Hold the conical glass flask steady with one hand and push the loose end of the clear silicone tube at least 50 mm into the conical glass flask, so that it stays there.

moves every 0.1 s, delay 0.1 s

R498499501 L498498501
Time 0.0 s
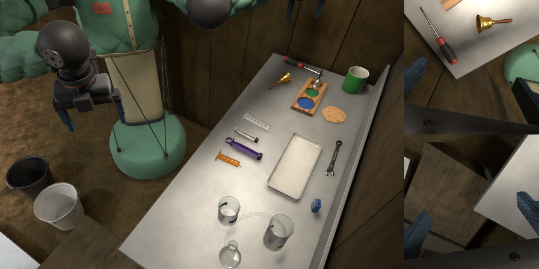C550 R436628366500600500597500523110e321613400 L596639514500600500403500477110e502584434

R499500500500501499500 L498499498
R501501499501502499500e505498499 L498499493499499501500
R504503497503504498500e503491500 L498500484498498503500
R508505495504506496497e503490500 L497501474496497505500
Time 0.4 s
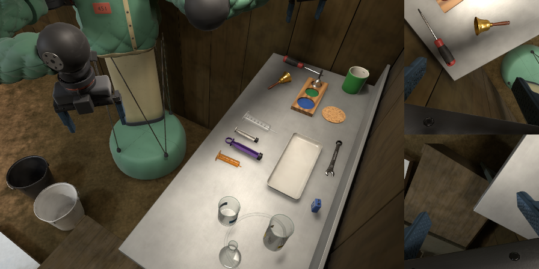C550 R436628365500600501598499521110e321613400 L596640513499600500403499477110e501584434

R510508492506509494500e506493499 L496502462495495507500
R513510490508511493496e507495499 L495502453494494508500
R515513489508513492500e509505498 L494504449494493509500
R517512488508514491500 L494503447493493509500e485493498
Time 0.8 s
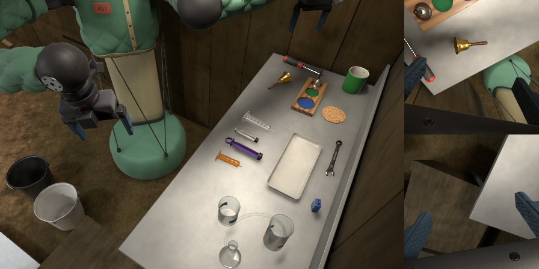C550 R441633362509599510599491508106e321608400 L595641497489599493405488470110e496583433

R517513488508514491500 L493503446493493509500e485481502
R517514488509513492496 L492503446494493509500e485469507
R517512488509513492500 L491502446494492508500e486477505
R516512489508513491500 L491502447494492507500e487495499
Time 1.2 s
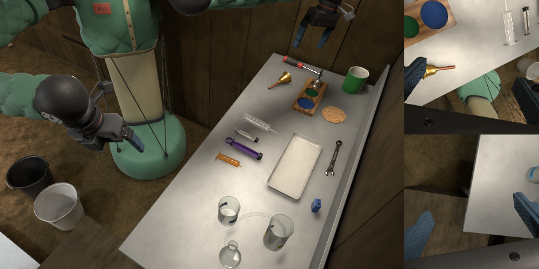C550 R450640355525595521596478482102e325615399 L592644469476595481413470461110e490574435

R516512487508514491500 L490503447494492506500e489488502
R517513486509514492497 L489504445494492506500e491481506
R517512487508513492500 L488503446494492506500e490491502
R517512488508513492500 L487503448495492505500e489503497
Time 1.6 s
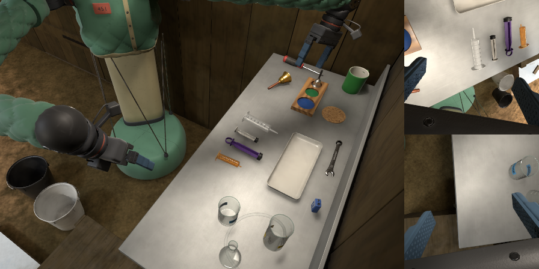C550 R458646349541587526587471460099e328623399 L587646445469590470422458454110e485566437

R517512486508514491500 L486503447495491504500e487507495
R517513486509514491497 L486504447495491504500e487509495
R517512486509513491500 L485505449495492504500e487510495
R518512486508513492500 L484504449495492503500e486510495
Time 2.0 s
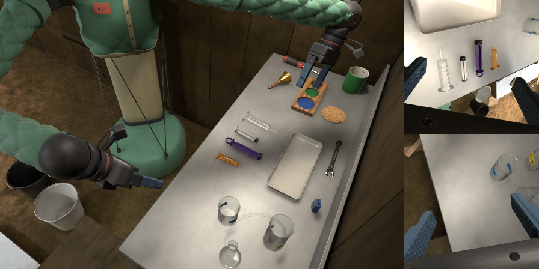C550 R466652342557577527572468439096e331631399 L582649421468586460431450447110e479566436

R517512486508514492500 L483504449496491502500e483511494
R516511486508514491497 L481504449496491501500e482511494
R516512485508514491500 L480504450496491501500e481513494
R517511485509514492500 L480504450496491500500e481515494
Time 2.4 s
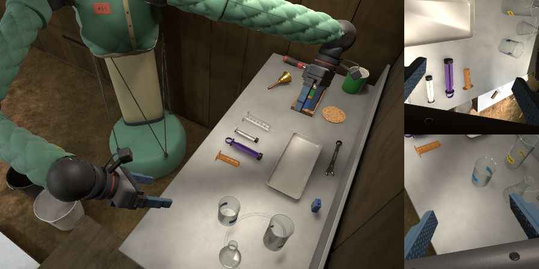C550 R474658335571566523554469421093e335640400 L574651398470582452440445442110e471567434

R517511485509514492500 L479505451496491499500e480514495
R517511485508513492497 L478505452496491499500
R517512486508513492500 L477504453496491498500
R517511485508514491500 L477505454496491497500e479514496
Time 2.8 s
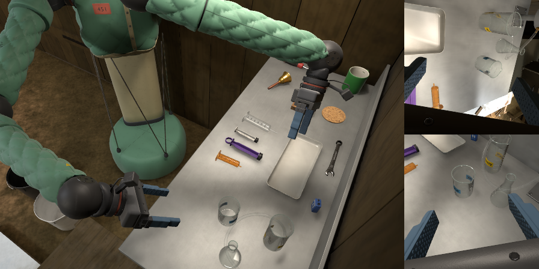C550 R482664328582554516533476409090e339648401 L565654376478580444448442437110e460571433

R511508489506511493500 L483504467497493498500e491499501
R505502496 L493500487498497499500e506490503
R502498501500501500500 L501498500e515489503
R501497503500500500497 L502498502499500500494e518489503
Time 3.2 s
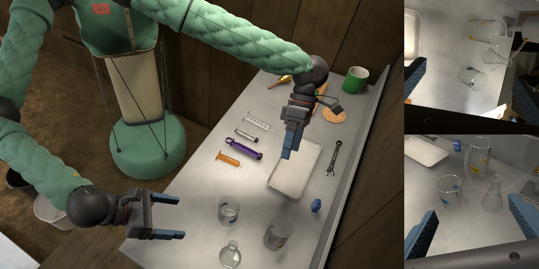C550 R486667324588547509520481404090e342654403 L559655364484579440452441435110e454568434

R505502497502504498500 L494500489499498498500e510490504
R511508489506509495500 L482503470498494497476e496499501
R514512485508512493500 L474505459497492496500e493499501
R515512483508514492500 L471506455497492495477e498492504
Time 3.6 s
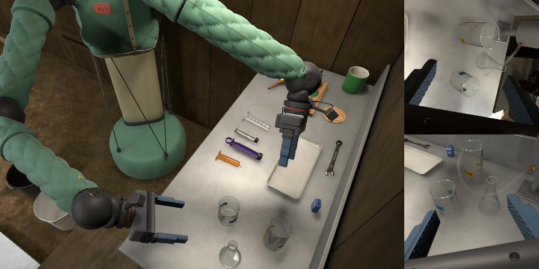C550 R489670321591542504511486402087e344656403 L554657355490577438454441434086e454561437

R516513485508513492500 L473504460496493494500e503492503
R519513489507511493500 L475507465496493494486e505497501
R516513492504508496500 L481508474497494496500e505505497
R515512494503506497500 L486509481498496497500e506511494
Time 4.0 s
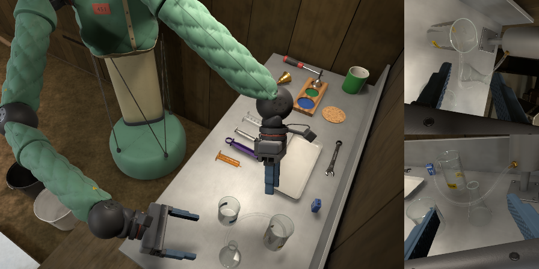C550 R496676314594533493494497400087e351663405 L544660339502575434456441432051e452555441

R511509496 L491508488499498498500e508512493
R508506499 L496507495499499499500e508514492
R504502501 L498504500e507513493
hold
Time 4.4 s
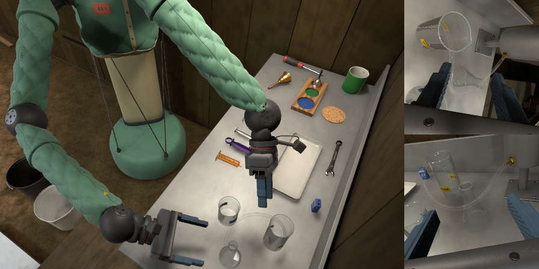C550 R501681312594531489489500401087e357665407 L539665333507573432457441432051e452555441

R499498502500501500500 L500498502
hold
hold
hold
hold
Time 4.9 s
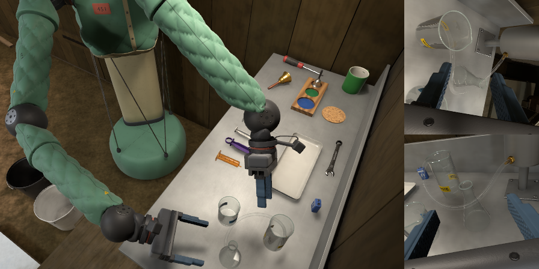C550 R501681312594531488488500401087e357666407 L539665333507573432457441432051e452555440

L500498502
L500497503
hold
hold
hold
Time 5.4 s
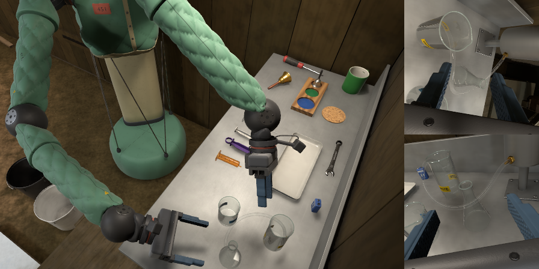C550 R501681312594531488488500401087e357666407 L539665333507573432457441432051e452555441

R503503501500500500497 L500503501500500500496
R506509501 L500507501
R510518502 L500513501500500500495
R514525503500500500495 L500517501500500500495
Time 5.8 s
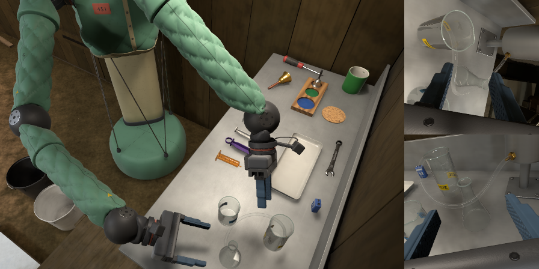C550 R503685312594531489488500401084e359667408 L539667333507573432457441432046e453556440

R517527503 L500520500e512522489
R519523502499500500497 L501517499500500500495e513521489
R521519501 L501515498e512522489
R522513500500501500496 L500513497500500500495e512521490
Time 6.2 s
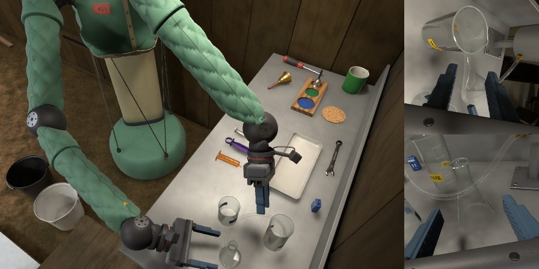C550 R511697313595531489489500401076e370671411 L539676332507574433457441432037e454561437

R520507500 L500510496
R516503500 L500506495500500500495
R511501500 L499504496
R505499501 L499502498
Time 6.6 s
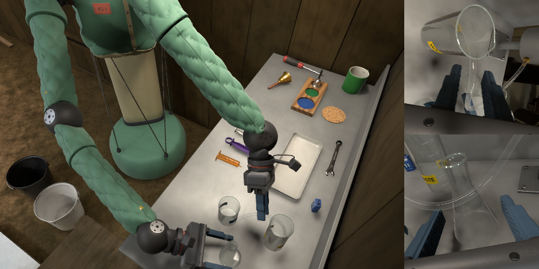C550 R519701312595531489488500401072e383670414 L540680330507574433457441431027e456565436

R501498502
R498497502499500500497 L498498501
R498496502499500500497 L498498501
L498498501500500500495
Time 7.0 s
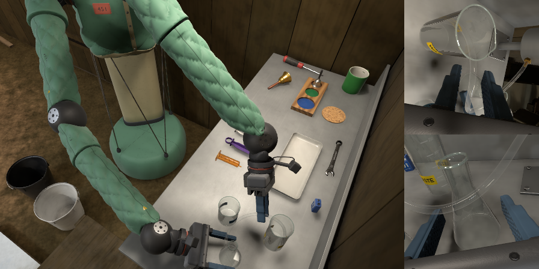C550 R521702312595531489488500401069e386669414 L540681329507574433457441431027e456566435

R498496501500500500495
L499498501
R498497502500500500495 L500498501500500500495
hold
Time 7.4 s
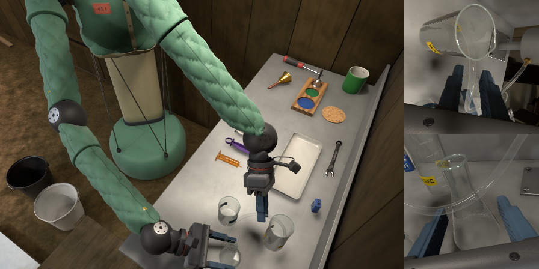C550 R521701312595531489488500401059e386669414 L540681329507574433457441431017e456566435

R498496502500500500495 L499498501499500500495
hold
R497496502500500500495 L498499502500500500497
hold
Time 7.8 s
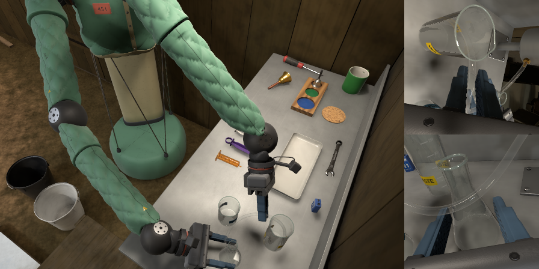C550 R521701312595531489489500401049e387669414 L540681329507573432457441432008e457566435

R497497502500501500495 L499498501500500499497
R498497502 L499498501
L499498501500500500500
hold
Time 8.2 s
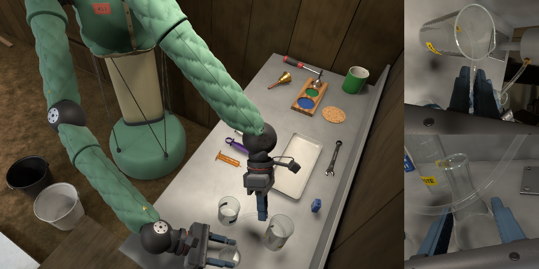C550 R521701312595531489488500401049e386669414 L540681329507573432457441432007e456566435

hold
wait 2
L498498502
hold
L498498501
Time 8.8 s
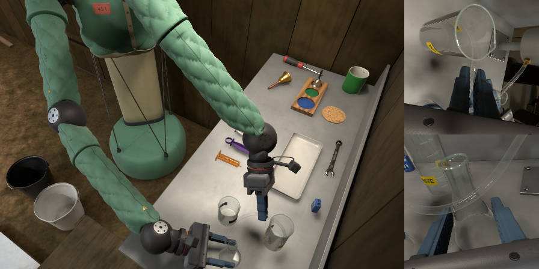C550 R521701312595531489488500401049e386669414 L540681329507573433457441431007e456566435

L498498501
hold
hold
L499495502
L499491502500500501500
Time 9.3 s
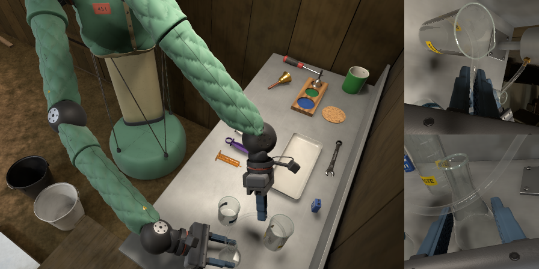C550 R521701312595530489488500401049e386669414 L540681329507573433457441431007e456566435

L498485502501500503500
L498480502501500504500e512498500
L497474502502500504500e512494502
L496470502502501505500
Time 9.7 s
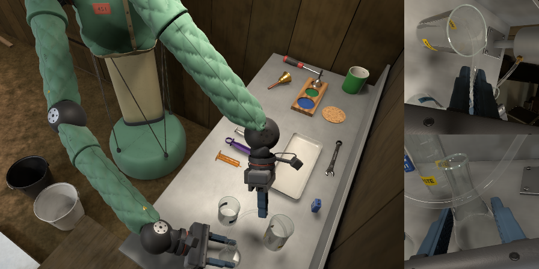C550 R521701312595530489488500401049e386669414 L539676329505574433459440431007e457562437

L493467501502502506500
L491468500503503507500
L487470499504506508500
L484473498504509509500e506512494
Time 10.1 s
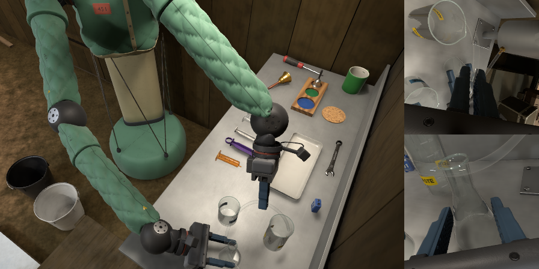C550 R521701312595531489488500401049e386669414 L537662329496577436463439430007e457555440

L480477497504511510500e508516491
L475485495505513509500
R498497501 L475490495505514508500e516521489
L474495495505515508500e513529486
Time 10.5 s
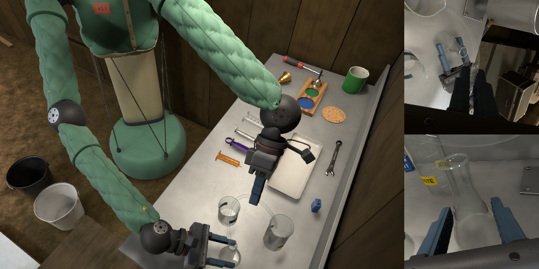C550 R521701312595531489488500401049e386669414 L528653327476579444460439432007e458555440

L473499495504515507500e514532484
L473502495504516506500e515533485
L473504496505516506500e514539484
L475503496505514505500e515537485
